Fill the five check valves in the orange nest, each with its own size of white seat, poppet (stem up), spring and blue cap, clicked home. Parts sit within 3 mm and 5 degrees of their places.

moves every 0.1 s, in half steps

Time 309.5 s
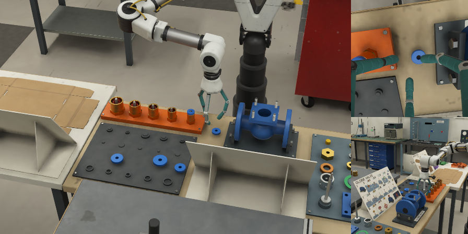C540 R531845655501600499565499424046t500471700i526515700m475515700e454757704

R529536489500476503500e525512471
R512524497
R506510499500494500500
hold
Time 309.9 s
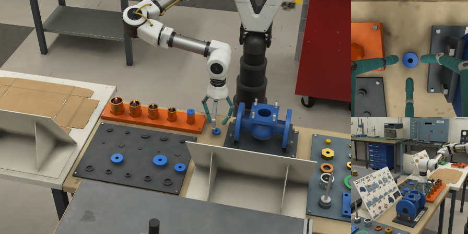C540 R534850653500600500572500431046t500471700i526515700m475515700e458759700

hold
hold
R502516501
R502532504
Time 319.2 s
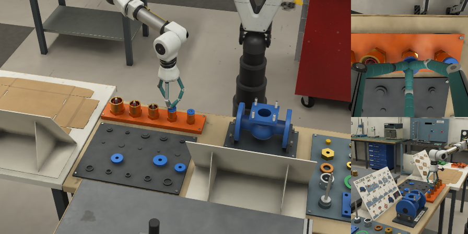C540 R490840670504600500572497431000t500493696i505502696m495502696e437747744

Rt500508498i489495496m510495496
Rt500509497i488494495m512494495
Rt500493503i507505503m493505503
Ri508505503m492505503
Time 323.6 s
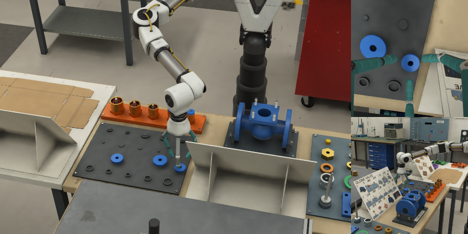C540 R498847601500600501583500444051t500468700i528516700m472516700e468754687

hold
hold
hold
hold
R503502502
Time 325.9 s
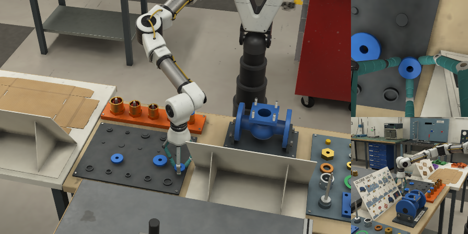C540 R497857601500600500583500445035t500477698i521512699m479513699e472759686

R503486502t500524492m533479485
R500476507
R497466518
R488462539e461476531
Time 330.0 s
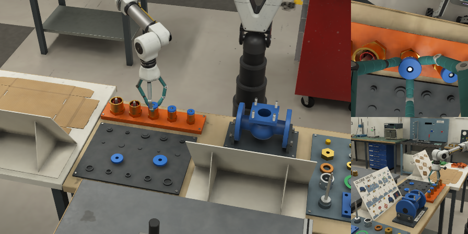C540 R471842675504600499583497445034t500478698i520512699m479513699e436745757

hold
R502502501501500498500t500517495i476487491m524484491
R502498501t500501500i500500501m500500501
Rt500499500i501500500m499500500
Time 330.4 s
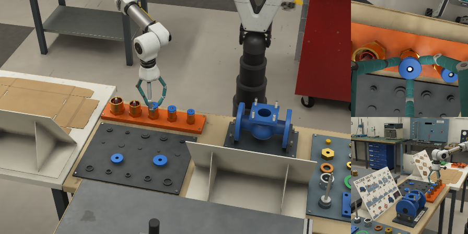C540 R471842675504600500583496445037t500476698i522512699m478514700e436745757

R503496502t500499500i501501500m499501500
R503484502t500499500i501501500m499500500
R503472502t500498500i501501500m499501500
R503472502t500497500i502501500m498501500
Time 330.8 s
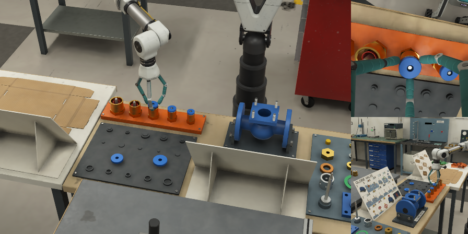C540 R471840675504600500583496445041t500474698i524514699m476515699e436745758

hold
Rt500498501i502501500m498501500
Rt500498501i502501500m498501500
Rt500498501i502501500m498500500
Rt500501501i498499500m502498500
Rt500507500i492496500m508495500
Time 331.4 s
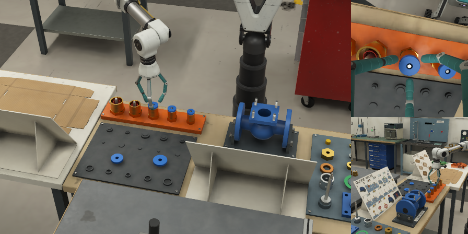C540 R471839675504600500583496445045t500471700i525514699m475515699e436744758

Rt500512500i490494500m510494500
Rt500512500i490494500m510494500
Rt500503499i495497499m505497499
Rt500507497i489494496m512493496
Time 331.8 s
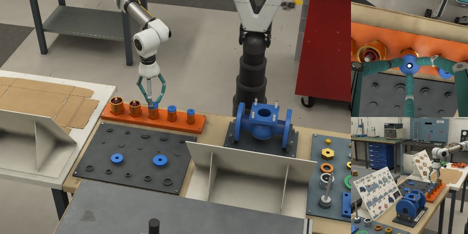C540 R471838675504600500583496445025t500482699i516509699m482510700e436744758

R502500501t500505498i493496497m510494496
R502504501
R502508501t500503500i497498500m507496498
R502512501t500504499i495497499m505497499e499494502
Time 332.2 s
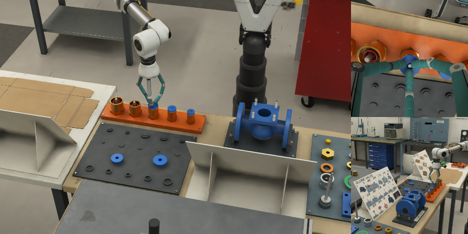C540 R470839675504600500583496445007t500488697i508505697m492504696e436745758

R503512500t500505500i494497499m505497499
R503496500t500506499i494497498m506497498e501504506
Rt500507499i493496498m507497498e501508506
Rt500507498i491496497m509496497
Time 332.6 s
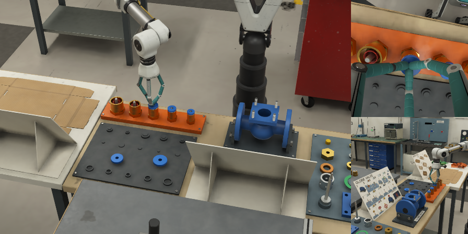C540 R470839675504600500583497445000t500492696i505502696m495502696e436745758

Rt500507498i490495496m510495496
Rt500509497i488494495m512494495
R504498501t500493503i507505503m493505503
R504500501i508505503m492505503
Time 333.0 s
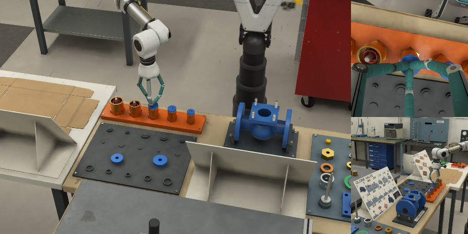C540 R471839674504600500583496445002t500492697i506504697m494503697e436745758

R504506501t500493503i506504503m493504503
R503514502t500494503i504503502m495503502
R503520502t500494503i504503502
R502526501t500493503i505503502m495503503
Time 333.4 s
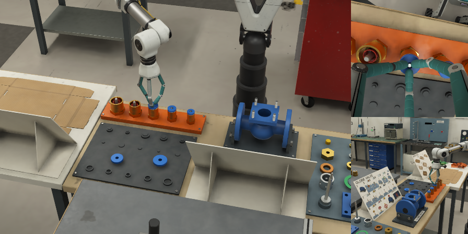C540 R471839674504600499583497445007t500490698i509505698m491505698e436745758

R502530501t500492503m495504503
R502532501i506504502m494504503
R500536503t500491504i506504503m494505503
Rt500490504i507505503m493505503
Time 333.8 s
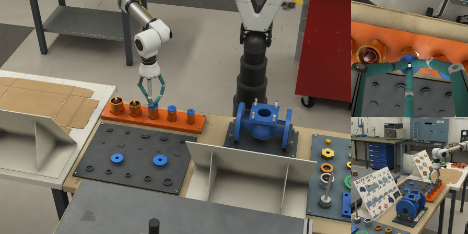C540 R471839674503600499583497445007t500490698i509505698m491505698e436745757

Rt500489505i507505504m493506504
Rt500488505m492506504
Rt500487505i508506504
Ri509506504m491507504
R502532501t500481505i513509504m487509504
R502522501t500473505i520513504m480513504
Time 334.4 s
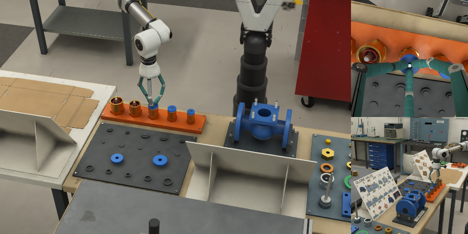C540 R471839674503600499583497445009t500490698i510506698m490506698e436745758

R502510501t500464504i527517503m472518504
R499498504t500457503i532520502m467521502
R495488504t500462503i512507499m489506499
R492474491t500499499i496497498m505496498
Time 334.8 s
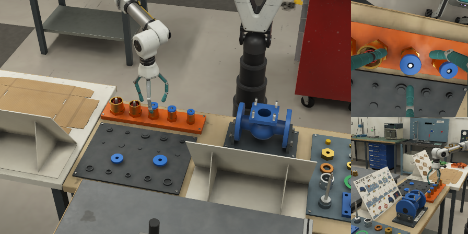C540 R470838674504600500583496445084t500446701i539523700m461524701e436745758

R488470473t500516499i490494499m510493499
R477484447t500516498i493496499
R462498421500500503500t500508499i497498500m503498500
R450510404e506508419
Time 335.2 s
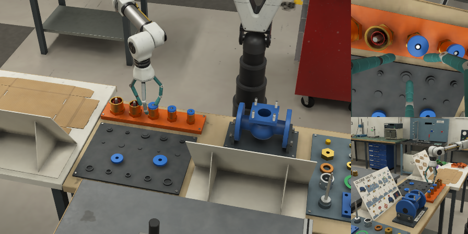C540 R464837662504600501583497445057t500465700i530518699m470518700e436746748

R445518395e511510410
R440520391498500503500e515510408
R440522391
R440522391499500504500
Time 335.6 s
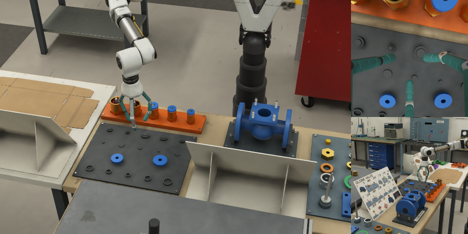C540 R454841644503600500583498445057t500465700i530518700m470518700e439747735

R440522391499500504500
R443522391
R443520393
R449516403496500505500e551516398
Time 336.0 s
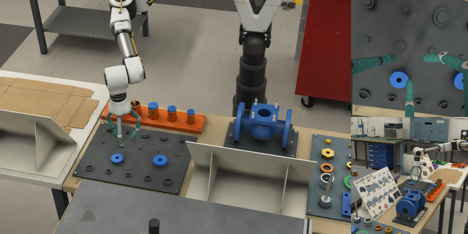C540 R444845625502600501584499445057t500465700i530518700m470518700e446751717

R455514417
R465510438
R476506459
R489502479
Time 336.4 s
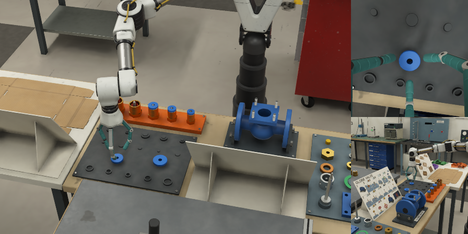C540 R437847613501600500584499445057t500465700i530518700m470518700e454753703

hold
hold
hold
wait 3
R502496504
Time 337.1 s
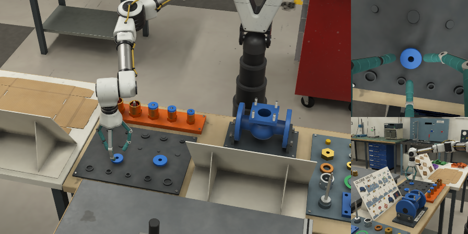C540 R437847613500600499584499445057t500465700i530518700m470518700e455753702

hold
hold
hold
R505516504
R506534505
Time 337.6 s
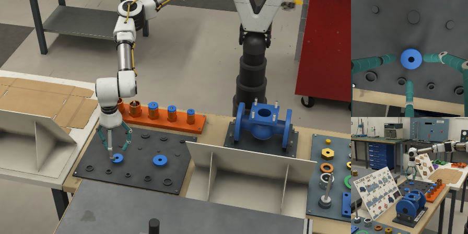C540 R437848613500600499584499445057t500465700i530518700m470518700e455754702

R507544508
R506538505
R502528504
R503520502
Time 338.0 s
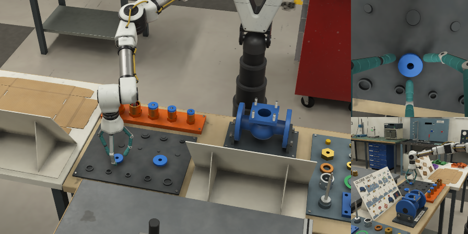C540 R437856614500600500584499445057t500465700i530518700m470518700e456758702

R503510502
hold
hold
hold
Rt500506500i495497500m506497500
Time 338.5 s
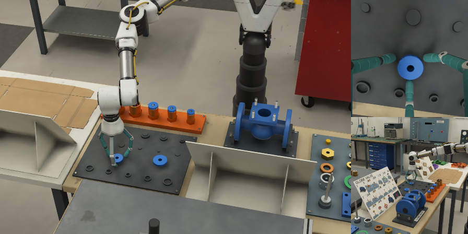C540 R438857614500600499584499445057t500465700i530518700m470518700e456758702

Rt500511500i490494500m510494500
Rt500504499i495497499m506497498
Rt500511497i485491496m515491495
Rt500521493i473484489m527484489
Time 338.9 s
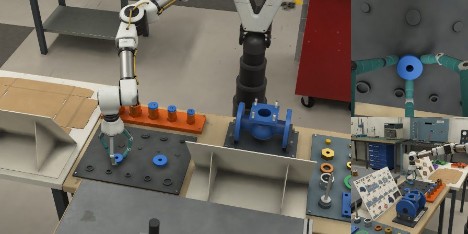C540 R438857614500600499584499445042t500473699i524514699m477513699e456758702

Rt500527491i466481486m534481486
R503492502
R503486502t500525492i467480486
R502476507i467479486
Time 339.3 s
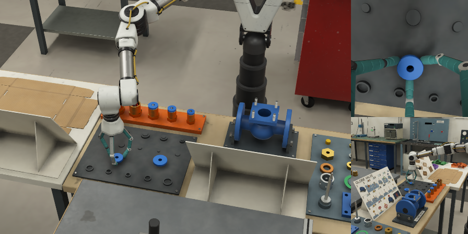C540 R438857614500600499584499445040t500474698i523515699m477514699e456758702

R506468515
R510462533
R515460559e457474560
R519462583e447470583
